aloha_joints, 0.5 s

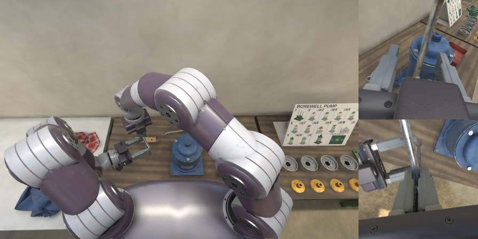R joints -49 31 24 79 0 45 -160, 356 151 429, 0 0 -100, 48 -88 0, 9. L joints 41 42 74 70 -100 -79 -6, 353 160 325, 49 -85 -18, -87 -50 -1, 56. Torso joints 977. Base. Camera 13 2 1060, 55 -1 -84, -1 -100 0
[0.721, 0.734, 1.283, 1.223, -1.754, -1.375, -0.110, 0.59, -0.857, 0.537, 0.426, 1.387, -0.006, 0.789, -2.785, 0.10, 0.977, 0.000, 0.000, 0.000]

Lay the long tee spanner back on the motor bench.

[0.721, 0.736, 1.279, 1.221, -1.759, -1.376, -0.105, 0.00, -0.856, 0.535, 0.427, 1.389, -0.006, 0.789, -2.786, 0.00, 0.977, 0.000, 0.000, 0.000]
